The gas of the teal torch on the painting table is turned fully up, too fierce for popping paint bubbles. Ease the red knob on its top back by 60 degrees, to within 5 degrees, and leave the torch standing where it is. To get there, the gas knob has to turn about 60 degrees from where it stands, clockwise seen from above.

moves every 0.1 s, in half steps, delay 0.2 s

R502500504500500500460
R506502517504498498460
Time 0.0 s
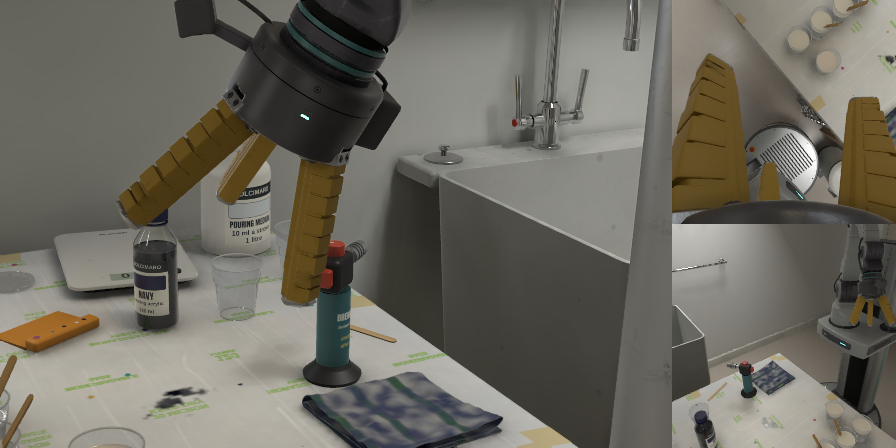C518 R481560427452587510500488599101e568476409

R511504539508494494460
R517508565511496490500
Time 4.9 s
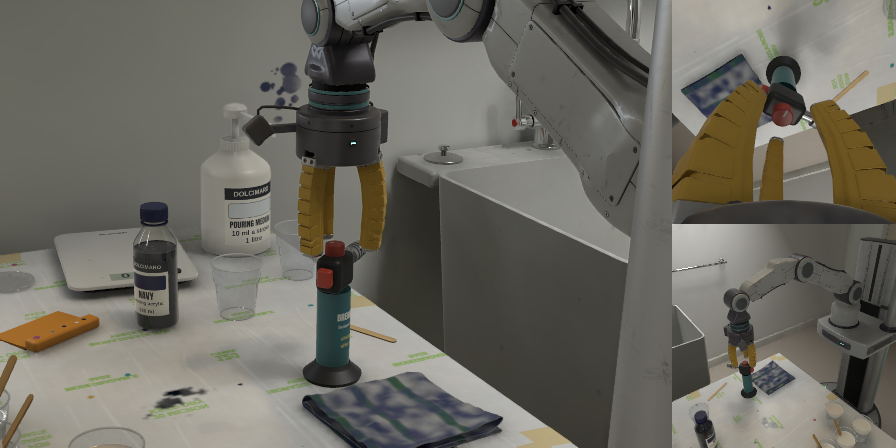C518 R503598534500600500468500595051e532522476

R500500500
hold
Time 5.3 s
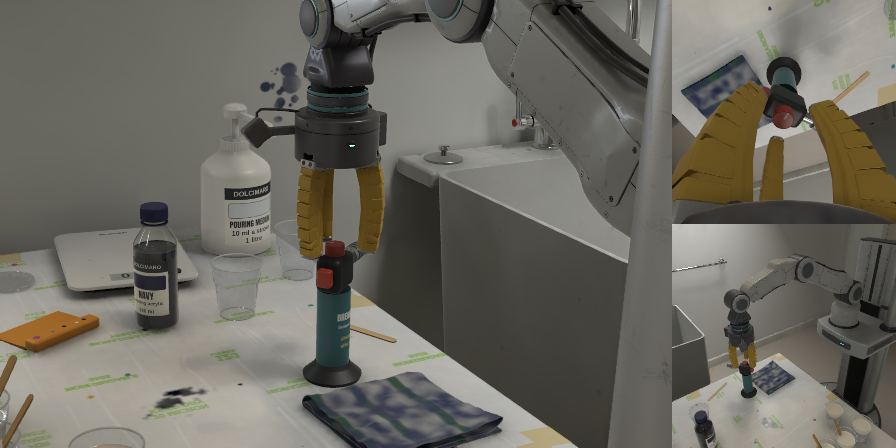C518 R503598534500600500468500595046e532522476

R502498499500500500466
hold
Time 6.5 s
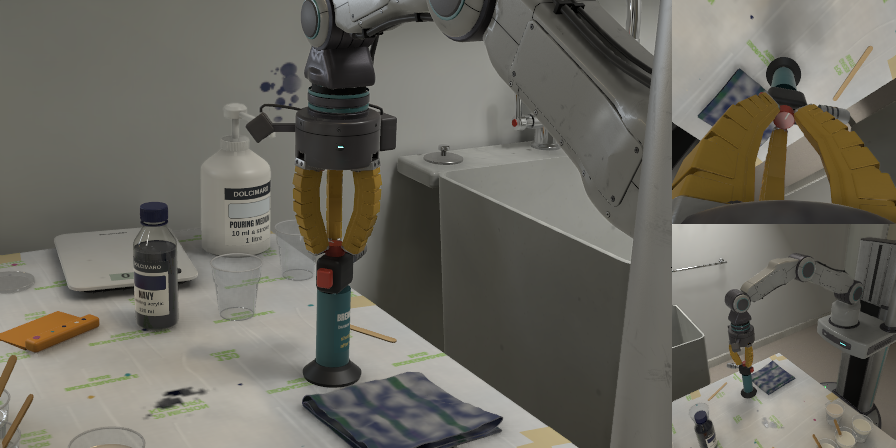C518 R503599534500600500505500600019e532522476

R503518501500576500500
R503516501497552499500
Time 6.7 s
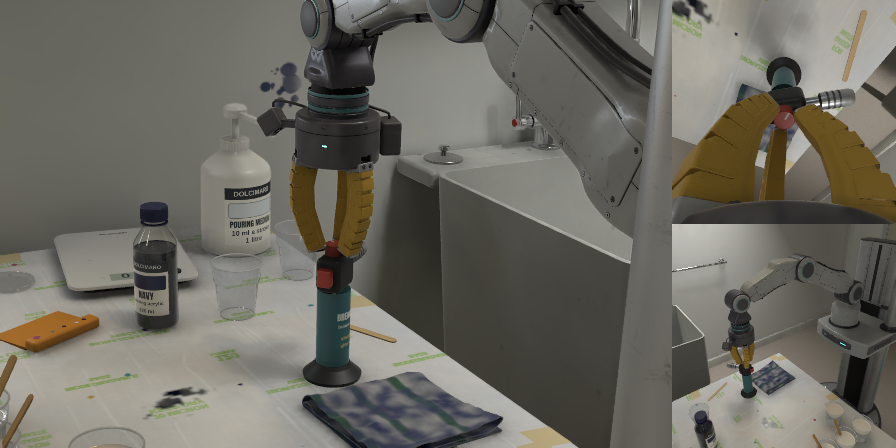C518 R503599534500600500540500592019e532522476

R503508501497528499500
R503500501
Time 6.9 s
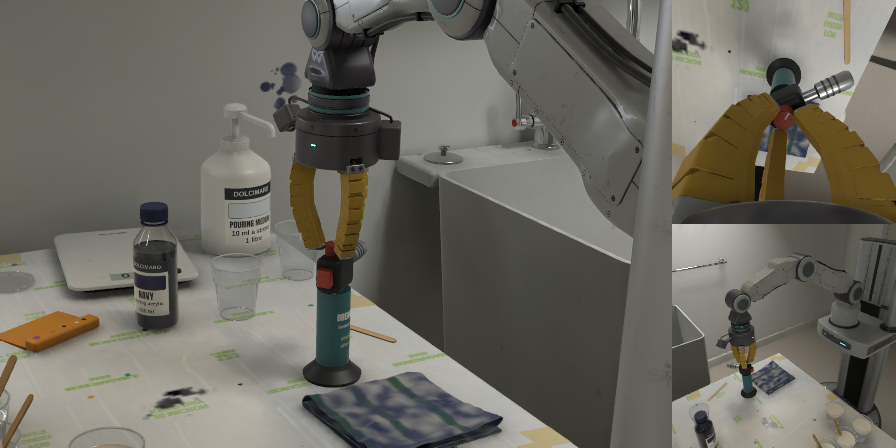C518 R503599534500600501561499579019e532522476

R503500501
hold
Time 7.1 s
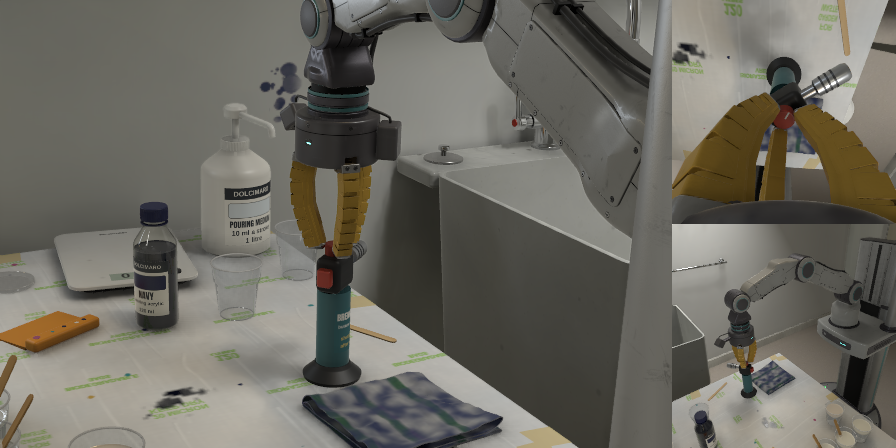C518 R503598534500600500567500574018e532522476

hold
R502502499500500500538
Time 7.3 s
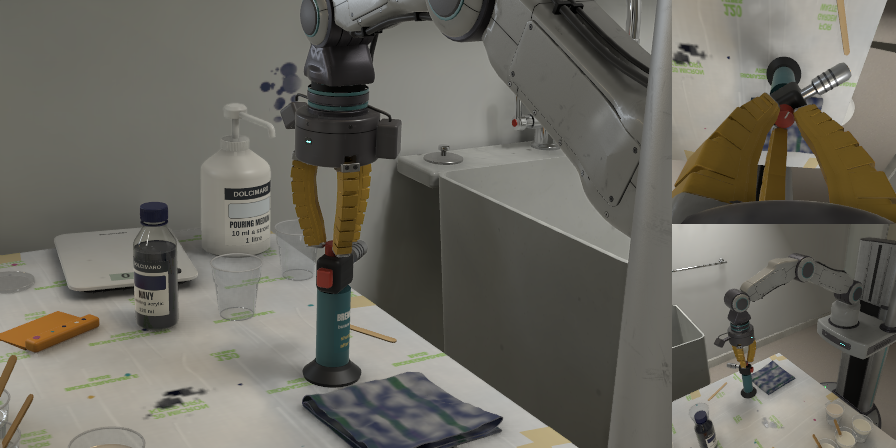C518 R503598534500600500567500574017e532522476

hold
hold
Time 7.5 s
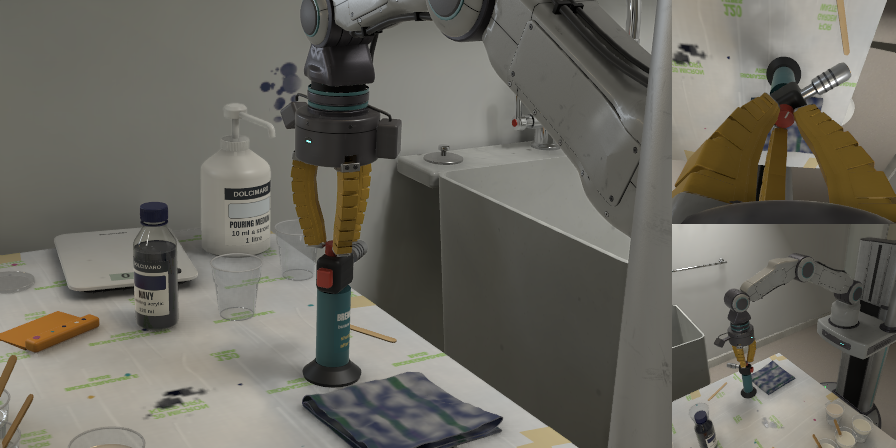C518 R503598534500600500567500574017e532522476

hold
hold
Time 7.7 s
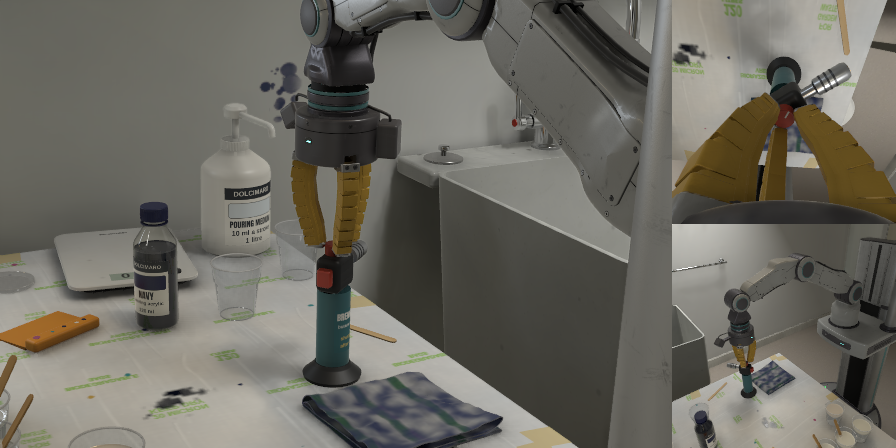C518 R503598534500600500567500574017e532522476

hold
hold
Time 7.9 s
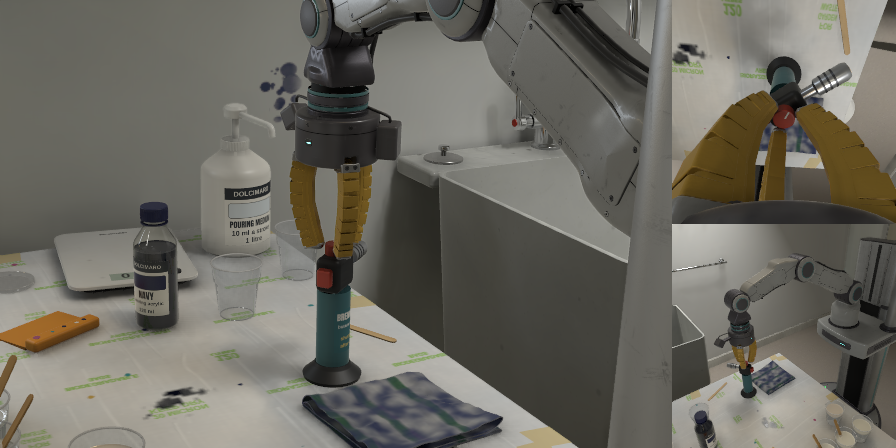C518 R503598534500600500567500574024e532522476

hold
hold
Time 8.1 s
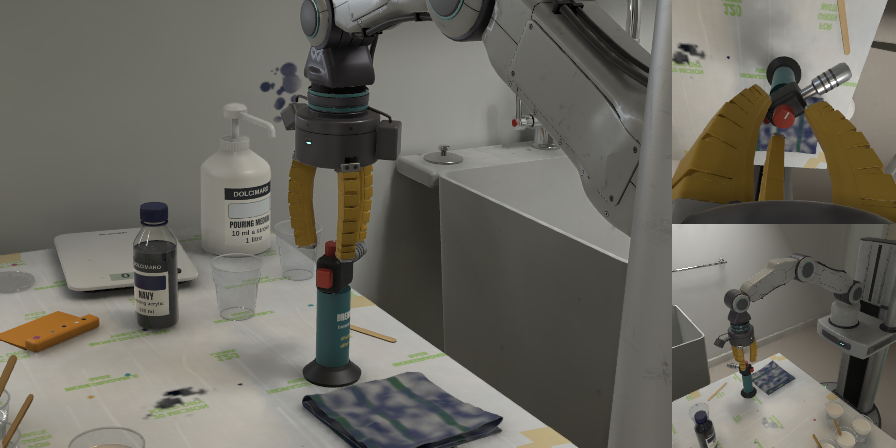C518 R503598534500600500567500574045e532522476

hold
R503496501
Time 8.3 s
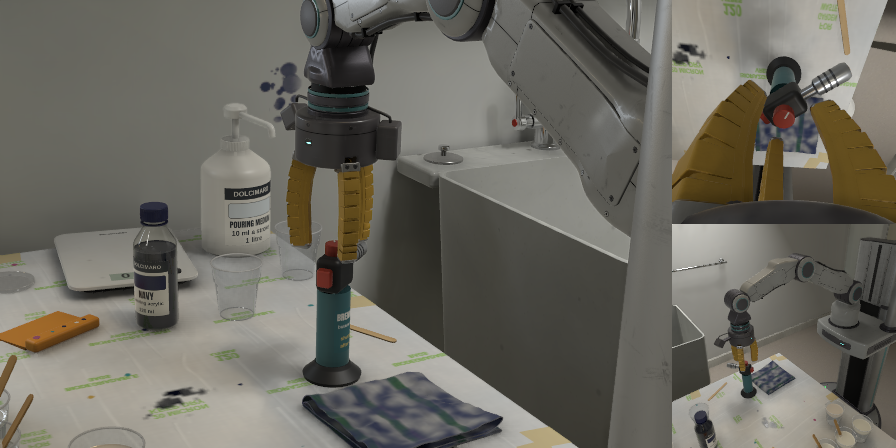C518 R503598534500600500567500574052e532522476

R504474498509500504500
R504446496518500509500
R511418481527500513500
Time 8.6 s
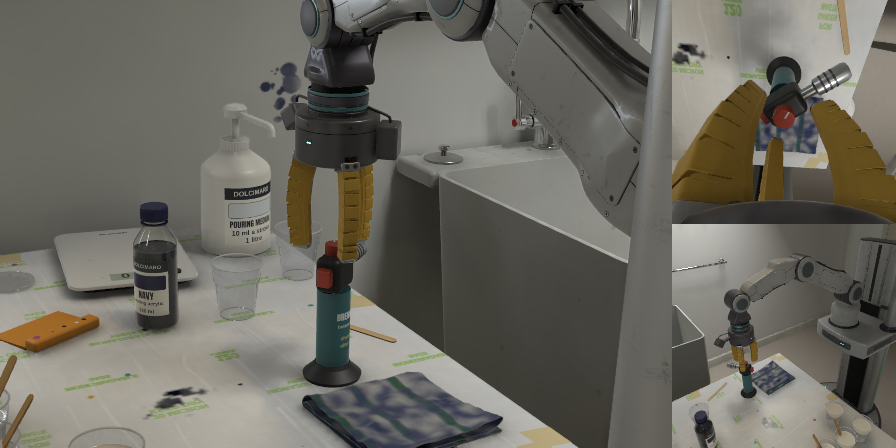C518 R503598534500600500567500574052e532522476

R518408469530500516500
R526410453530500516500
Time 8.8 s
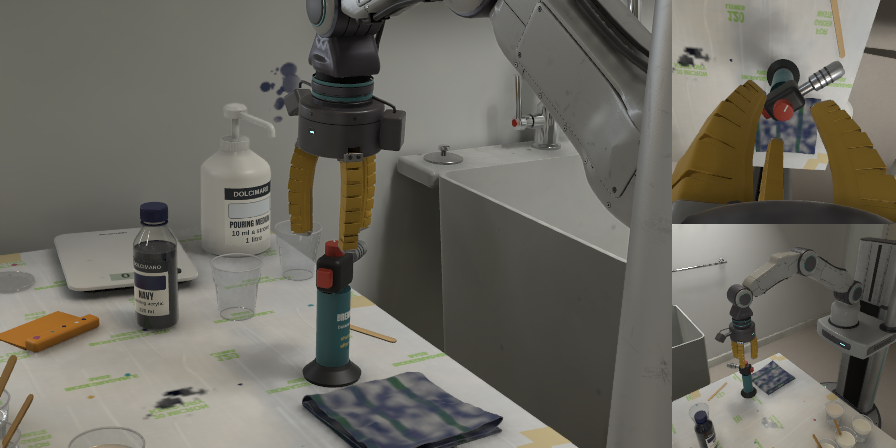C518 R503593534497600506567497574052e534515472

R528426448527500513500
R519458466516500510500
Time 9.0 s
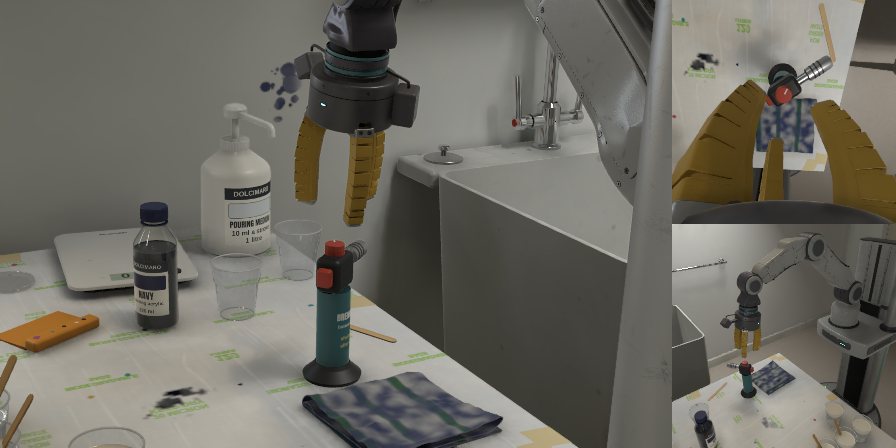C518 R505583531491598518568493573052e539502464

R507488487
hold
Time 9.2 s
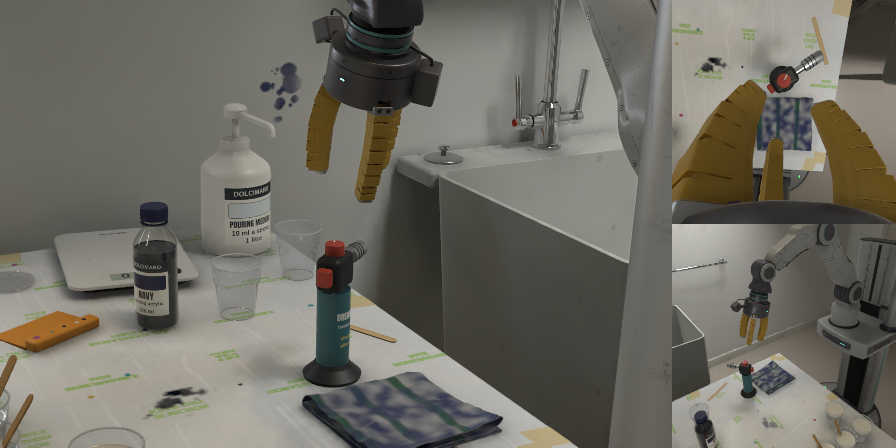C518 R507577526487596526568490573052e544492453

hold
R503500501500500500500
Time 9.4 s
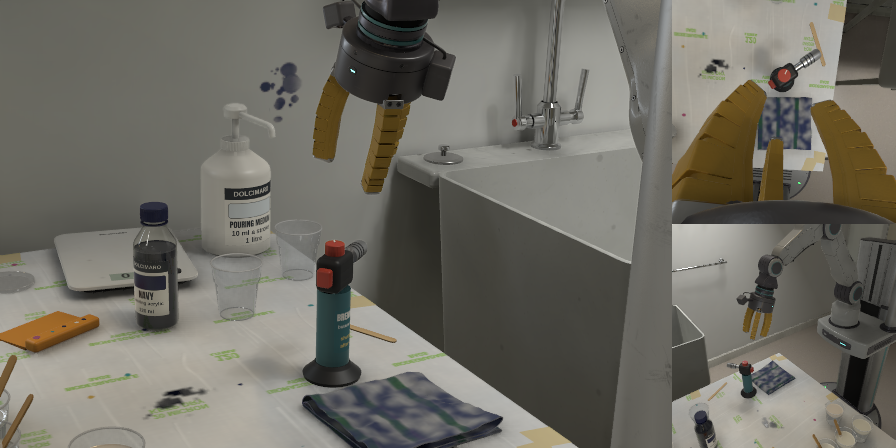C518 R508573523484594531568488572052e546490450

hold
hold
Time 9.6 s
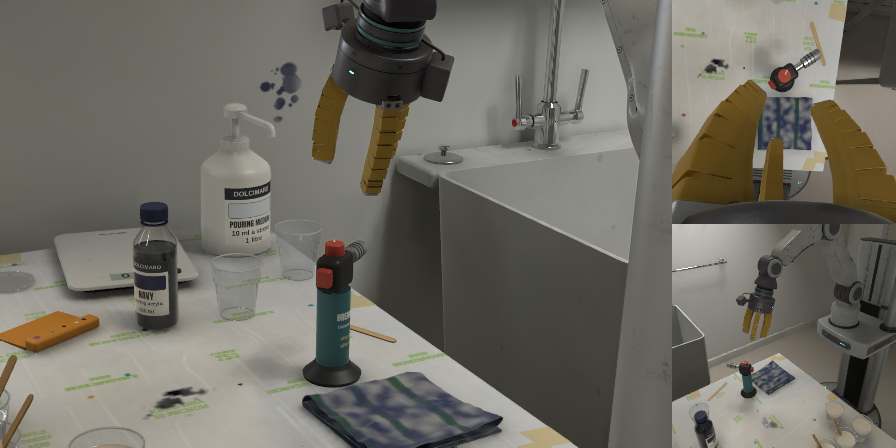C518 R508573523485594531568488572052e545490450

hold
hold
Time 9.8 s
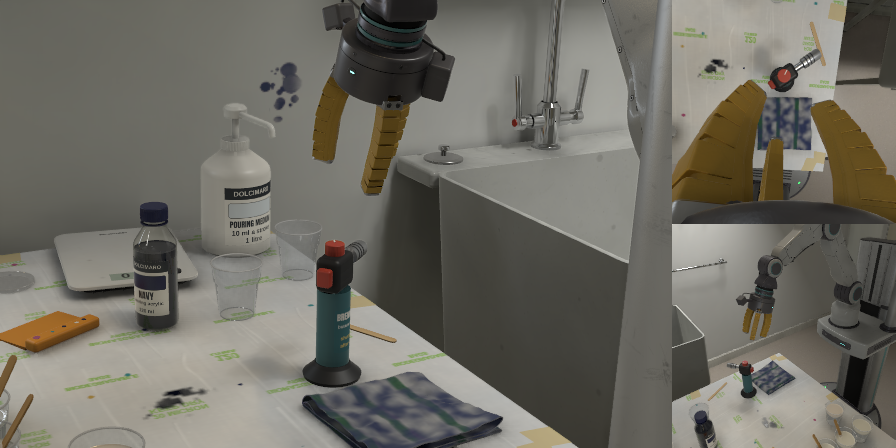C518 R508573523485594531568488572052e546490450

hold
hold
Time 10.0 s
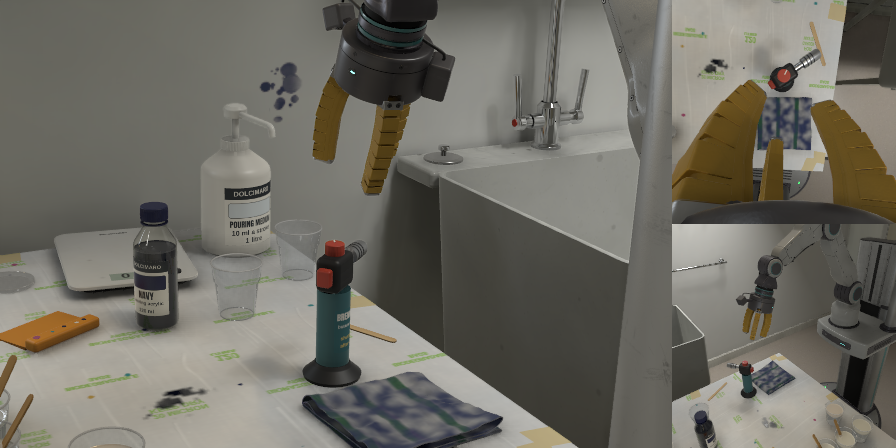C518 R508573523485594531568488572052e546490450

hold
hold
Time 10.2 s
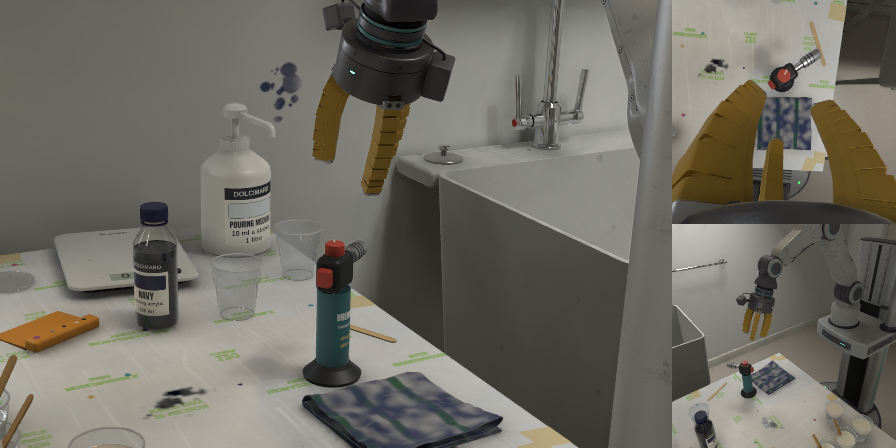C518 R508573523485594531568488572052e546490450

hold
hold
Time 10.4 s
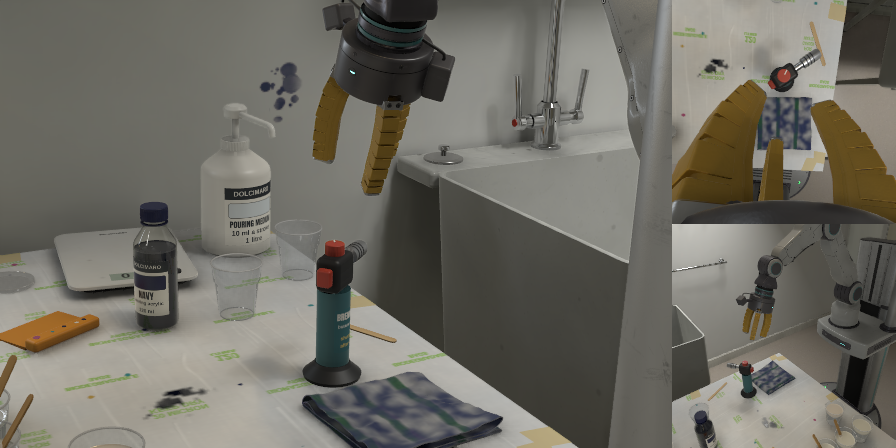C518 R508573523485594531568488572052e546490450

done
